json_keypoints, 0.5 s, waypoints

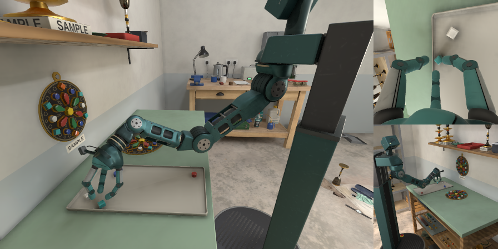R 338 608 55, -7 43 -90, 13 -89 -43, 33, tips 0 -25 153, 21 12 153, -22 12 153. Base. Camera -153 714 478, 63 -66 -40, -72 -69 0
{"arm": {"points": [345.7, 556.6, 162.7, 334.2, 631.7, 66.2, 341.1, 584.3, 43.1], "thumb": [0.0, -25.0, 152.7], "index": [21.4, 12.4, 152.7], "middle": [-21.6, 12.4, 152.8]}, "base": [0.0, 0.0, 0.000]}

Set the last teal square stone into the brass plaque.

{"arm": {"points": [342.6, 562.3, 157.6, 330.3, 637.4, 61.0, 337.7, 589.5, 37.8], "thumb": [0.0, -25.2, 152.8], "index": [22.0, 12.1, 152.8], "middle": [-21.7, 12.9, 152.9]}, "base": [-0.2, 0.0, 0.000]}
